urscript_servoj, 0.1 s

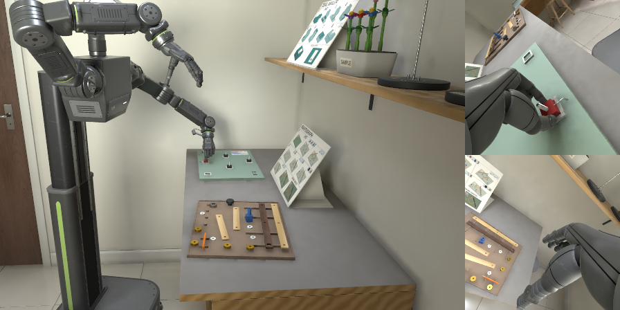R joints -2 122 23 116 -74 62 -141, 453 -305 530, 0 0 -100, 100 0 0, 81, tips 13 -10 103, 18 89 104, 3 90 105, -11 90 102, -24 88 86. L joints 31 65 -62 55 130 -64 -114, 394 468 33, 0 -1 -100, -23 97 -1, 11, tips 13 -22 104, 13 -54 105, 5 -37 52, -9 -36 47, -19 -35 42. Torso joints 863. Base. Camera 707 -1387 657, -9 95 -30, 99 10 3
servoj([-0.0265, 2.1371, 0.4068, 2.0270, -1.2961, 1.0885, -2.4539]) # right
rq_move(0) # right
set_thumb([0.013, -0.010, 0.103]) # right
set_index([0.018, 0.089, 0.104]) # right
set_middle([0.003, 0.090, 0.105]) # right
set_ring([-0.011, 0.090, 0.102]) # right
set_little([-0.024, 0.088, 0.086]) # right
servoj([0.5415, 1.1326, -1.0891, 0.9614, 2.2654, -1.1129, -1.9920]) # left
rq_move(221) # left
set_thumb([0.013, -0.022, 0.104]) # left
set_index([0.013, -0.054, 0.105]) # left
set_middle([0.005, -0.037, 0.052]) # left
set_ring([-0.009, -0.036, 0.047]) # left
set_little([-0.019, -0.035, 0.042]) # left
set_torso([0.863])
set_base([0.000, 0.000, 0.0000])

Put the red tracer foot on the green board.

rq_move(215) # left
set_thumb([0.013, -0.021, 0.104]) # left
set_index([0.013, -0.056, 0.105]) # left
set_ring([-0.009, -0.036, 0.046]) # left
set_little([-0.018, -0.035, 0.042]) # left
